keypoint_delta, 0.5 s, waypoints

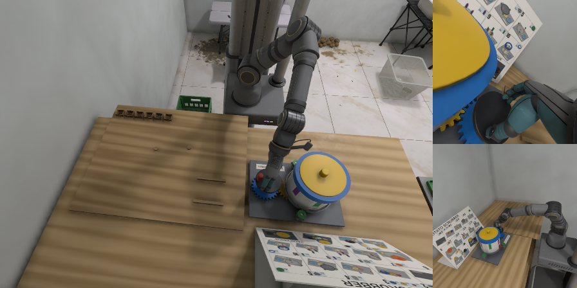R 183 685 284, 0 100 -1, -46 -1 -89, 58, tips 13 3 105, 17 74 106, 3 74 105. Base. Camera 1621, 0 85 53, 100 0 0

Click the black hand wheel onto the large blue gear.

R500519500497499498501500506t500502500i500500500m500502501
